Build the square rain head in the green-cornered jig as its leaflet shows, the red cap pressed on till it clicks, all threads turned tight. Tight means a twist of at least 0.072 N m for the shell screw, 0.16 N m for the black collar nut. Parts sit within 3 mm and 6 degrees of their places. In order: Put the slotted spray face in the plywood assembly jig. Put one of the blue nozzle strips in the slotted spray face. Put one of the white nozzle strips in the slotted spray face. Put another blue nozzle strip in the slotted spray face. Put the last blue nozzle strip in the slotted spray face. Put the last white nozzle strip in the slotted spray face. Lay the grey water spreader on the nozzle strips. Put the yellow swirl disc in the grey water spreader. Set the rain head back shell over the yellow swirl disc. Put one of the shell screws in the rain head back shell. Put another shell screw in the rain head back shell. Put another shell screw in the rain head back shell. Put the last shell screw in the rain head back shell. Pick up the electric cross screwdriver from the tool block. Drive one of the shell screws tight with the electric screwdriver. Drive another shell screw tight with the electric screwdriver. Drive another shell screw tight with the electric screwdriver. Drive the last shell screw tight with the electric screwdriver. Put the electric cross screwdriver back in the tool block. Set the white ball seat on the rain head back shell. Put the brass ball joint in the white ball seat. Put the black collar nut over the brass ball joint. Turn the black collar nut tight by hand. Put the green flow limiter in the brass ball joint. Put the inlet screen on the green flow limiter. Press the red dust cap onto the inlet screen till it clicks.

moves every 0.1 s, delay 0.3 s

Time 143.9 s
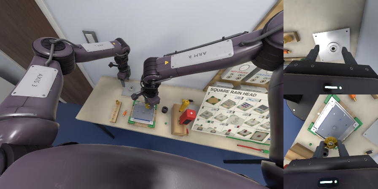C554 R507631322500600499446501584038e564523297 L472640379500600500532500595068e435545320

R496519499 L500511498
R499515499
R501507498
hold
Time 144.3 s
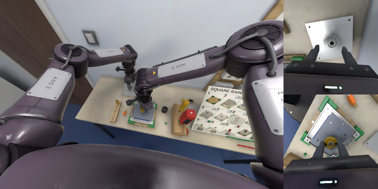C554 R501642322500600500446500584038e558530300 L478648378500600500532500595068e439550320

hold
hold
R501501500 L498506500
R501502500 L497512502
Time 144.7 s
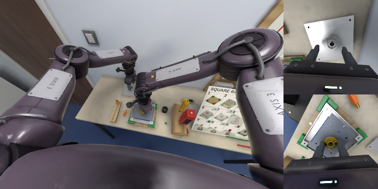C554 R501645322500600500446500584038e558532301 L478648378500600500532500595068e439550320

R501503499 L498513502
R501503499 L500512500
R501504499 L500510498
R500506499 L500507498
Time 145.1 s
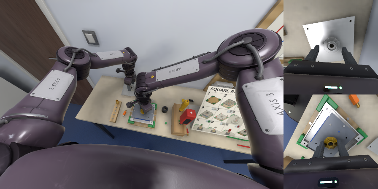C554 R501646322500600500446500584038e558532301 L477651379500600500532500595068e441553320

R500506498
R501506498 L501501498
hold
hold
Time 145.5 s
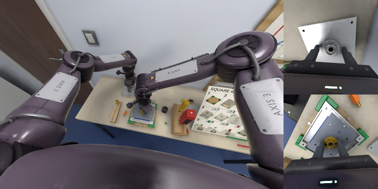C554 R501649322500600500446500584038e557534301 L476656380500600500532500595068e442555320

R501500499500500500512 L500499499500500500460
L500499499500500500460
L500499498500500500460
hold
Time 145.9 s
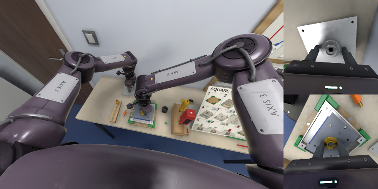C554 R501650322500600500446500584038e557534301 L477656380500600500532500595068e442555320

hold
L501499499501500500460
L501499498501500500490
L501499498501500500490
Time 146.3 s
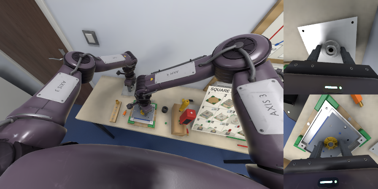C554 R501650322500600500446500584050e557534301 L476656380500600500532500595055e442555320

R501498499 L500499498500500500490
R504489500500503500500
R509479503500506500500 L501497498
R523480508500509500500 L502489497
R537487514500511500500 L506480494501501500500
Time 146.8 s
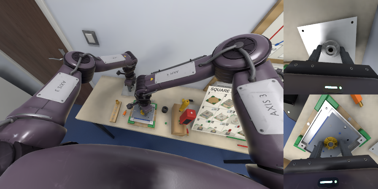C554 R502649322500600500446500584050e558533301 L477656380500600500532500595055e442555320

R545491517500512500500 L517479484500502500500
R548491519500512500500e529492492 L528483473500502500500
R548491519500512500500 L535487466500502500500
R547492520501512500500e530502491 L537488463
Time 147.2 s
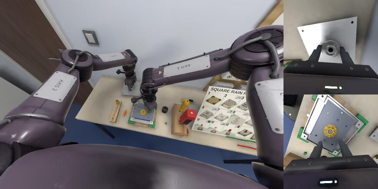C554 R513642327500600500459500591050e570529298 L479651378500600500533500594055e440551320

R547493519500512500500e529509492 L535488458500502500500
R548493519500512500500e525508492 L530488454
R547492519500512500500e524511492 L521489451499502500500
R546492519500511500500 L512489449499502500500e497489499
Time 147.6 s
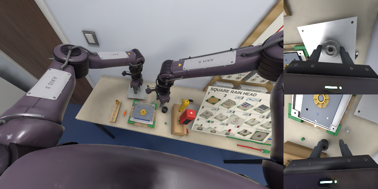C554 R534639337500600500477500597050e583528294 L493646364500600500535500594055e439548320

R546493519500511499500 L505489451500502499500e494483498
R546494520501512499500e512511496 L499491453499502500500e492489498
R544495519501512500500e510513498 L497493458499502500500e493496499
R542498517500512500500 L498496464499502500500
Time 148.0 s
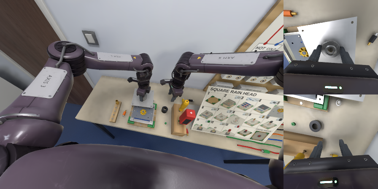C554 R554635346500600500494500600050e592531290 L502641343500600501538499592055e436543320

R534503514500512499500 L498502472499502500500
R525505510500511499500 L498508480500502500500
R513504505500507500500 L498512489
L499512497500501500500
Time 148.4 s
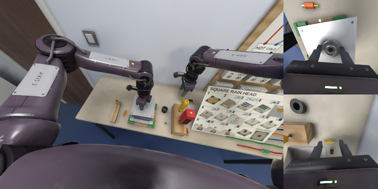C554 R573635354500600500513500599050e596535289 L501639326500600500541500591055e433542320

L499507499
hold
hold
hold
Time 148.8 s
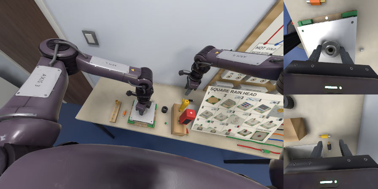C554 R579636356500600499521501598050e596536289 L501644322500600500543500590055e434545320

hold
L499499500
R498499499
hold
L499499499
hold
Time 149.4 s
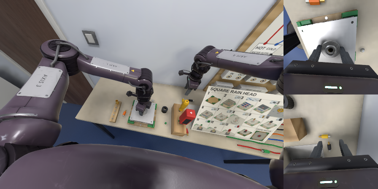C554 R579636357500600500521500598050e596536289 L501645322500600500543500590055e434545320

hold
L498500499
L498501500
L499502500500499500500
L499502499
L499504498
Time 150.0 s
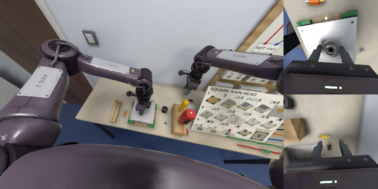C554 R578636357500600500521500598050e596536289 L500645322500600500543500590055e433546320

L499506499
L500506499
L500504499
L499502499
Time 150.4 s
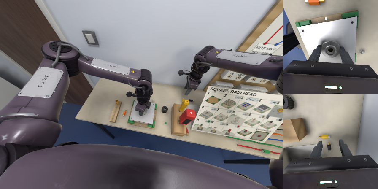C554 R578636357500600500521500598050e596536289 L500647323500600500542500591055e434547320

hold
R499499498
hold
L499500499500500499511
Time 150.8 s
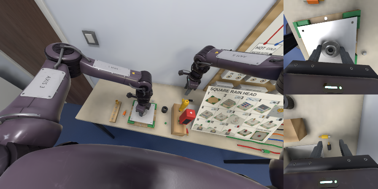C554 R578636357500600500521500598050e596536290 L500649323500600500542500591055e434548320

hold
hold
hold
hold
hold
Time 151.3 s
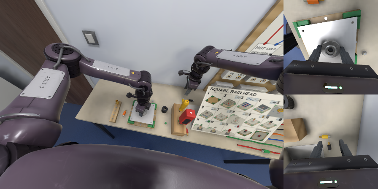C554 R578636357500600500521500598050e596536289 L500649323500600499542500591063e434548320

L499498499500501500500
L499487499500502500500
L497476500500504500500
L482478503500509500500e483483496
L464487506500515500500e468483492
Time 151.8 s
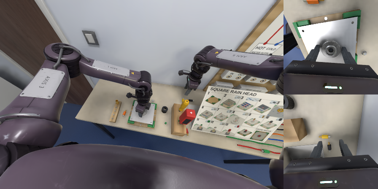C554 R578636357500600500521500598050e596536289 L500648323500600500543500590066e433547320

L453493507500517500500
L448496509500517500500
L448498509500518500500
L449500509500518500500
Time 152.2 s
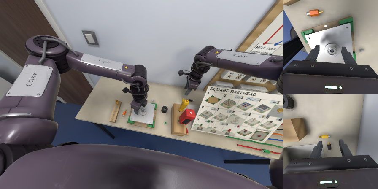C554 R578636357500600500521500598050e596536289 L490640325500600500557500582066e420540317

L452500508500517501500
L455501508500517501500e472496481
L462504507501518500500e477498483
L470507505501517500500
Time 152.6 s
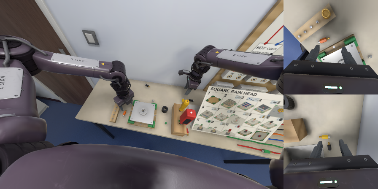C554 R578636357500600500521500598050e596536289 L468640329501600500577500564066e402538307

L482513502500515500500
L494516500500512500500e500514502
L500512499e501513503
hold
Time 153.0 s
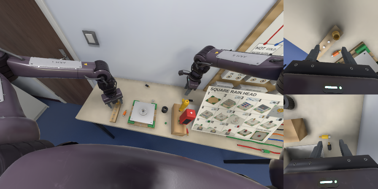C554 R579636357500600500521500598050e596537290 L453643332501600500591499542066e394539301

hold
hold
hold
hold
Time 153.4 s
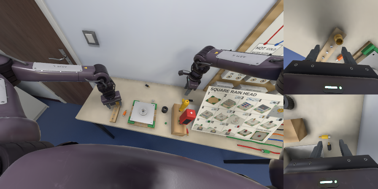C554 R578636357500600500521500598050e596536289 L452647332501600500594499535066e394542301

L501499499
hold
L501499499
hold
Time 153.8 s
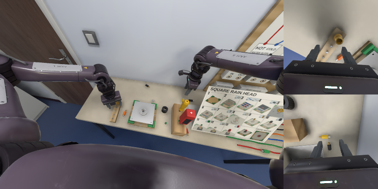C554 R578636357500600500521500598050e596536289 L452647332501600500594499535066e394542301

hold
L501506499500501501460
L502512499500501501460
L501512499500501500460
L500509498500500500500
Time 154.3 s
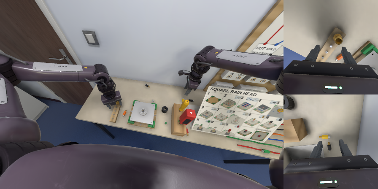C554 R578636357500600500521500598050e596536290 L453647332500600500594500535066e395543302

hold
L500501499500500500462
hold
hold
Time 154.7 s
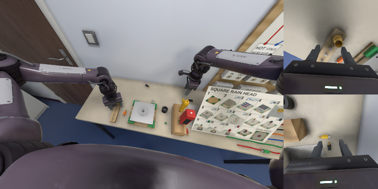C554 R578636357500600500521500598050e596536289 L453652332500600500594500534049e396544303

hold
hold
L500499498500500500482
hold
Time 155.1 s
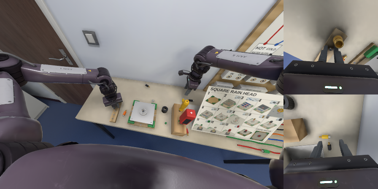C554 R578636357500600500521500598050e596536289 L453652332500600500594500534018e396545303

L500499499
hold
L500493499
L500483499
L509479495
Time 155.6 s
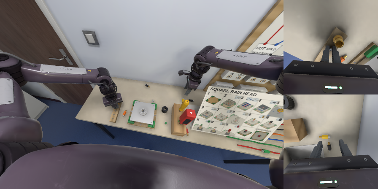C554 R578636357500600500521500598050e596536289 L453652332500600500594500534008e396544303

L526483487
L539488481
L546491478e533496522
L549493476e538496523
